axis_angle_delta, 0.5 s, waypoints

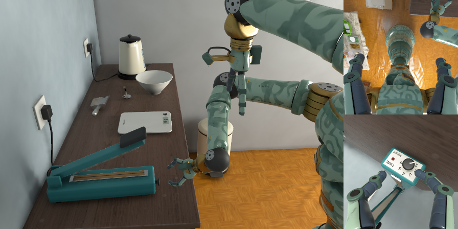R 474 -163 59, 71 -38 -60, -5 81 -58, 34, tips 0 -23 97, 0 22 97. L 357 16 400, 0 0 -100, 0 -100 0, 83, tips 0 50 96, 0 -49 97. Camera 505 502 643, -5 -87 -49, -100 6 0

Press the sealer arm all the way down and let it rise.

right position: -0.3 -0.3 0.7; rotation: 1.00 0.07 0.00 3.6; gripper: 3.3; thumb: 0.0 0.0 0.0; index: 0.0 0.0 0.0
left position: 0.0 0.0 0.0
